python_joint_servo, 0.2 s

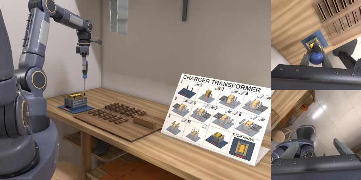R joints -92 14 -98 69 -6 111 -9, 346 -279 482, 0 0 -100, 0 -100 0, 110. L joints 50 13 -4 76 -12 76 -53, 285 609 244, -3 0 -100, 0 -100 0, 31. Torso joints 525. Base. Camera 260 -889 493, 20 95 -25, 98 -20 3
right.servo_j([-1.605, 0.246, -1.713, 1.197, -0.111, 1.940, -0.150])
right.gripper.move(0.110)
left.servo_j([0.876, 0.222, -0.073, 1.322, -0.216, 1.335, -0.917])
left.gripper.move(0.031)
torso.move(0.525)
base.move(0.000, 0.000, 0.000)

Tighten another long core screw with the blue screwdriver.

left.servo_j([0.832, 0.229, -0.137, 1.311, -0.183, 1.346, -0.434])
left.gripper.move(0.022)
